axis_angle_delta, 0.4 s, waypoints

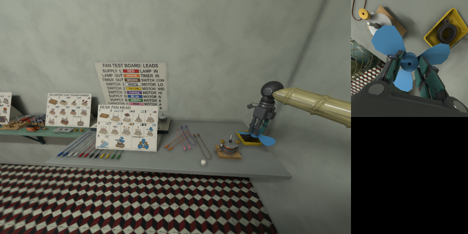R 710 -462 185, 1 0 -100, 39 -92 1, 40. Base. Camera 142 0 559, 89 1 -46, 1 -100 0

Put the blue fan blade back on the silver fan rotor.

position: 0.6 9.0 2.9; rotation: 0.02 0.01 1.00 21.5; gripper: 3.1
base: 0.0 0.0 0.0
